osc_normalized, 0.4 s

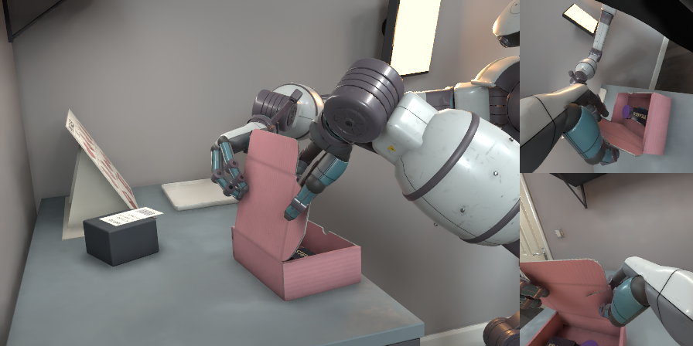R 865 90 1012, 2 69 -72, 96 19 21, 1, tips 22 43 152, 33 63 154, 6 65 152. L 806 271 1034, 49 -35 -80, 36 92 -18, 66, tips 22 -15 153, 30 -101 154, 5 -101 155. Base. Camera 1026 1145 1283, -18 -96 -22, -98 19 -5

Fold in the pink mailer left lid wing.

[0.000, 0.000, 0.000, 0.000, 0.000, 0.000, 1.00, 0.000, 0.000, 0.000, 0.000, 0.000, 0.000, 0.000, 0.000, 0.000, -0.045, -0.040, 0.007, -0.189, 0.132, 0.327, -0.12, 0.000, 0.000, 0.000, 0.000, 0.000, 0.000, 0.000, 0.000, 0.000, 0.000, 0.000, 0.000]
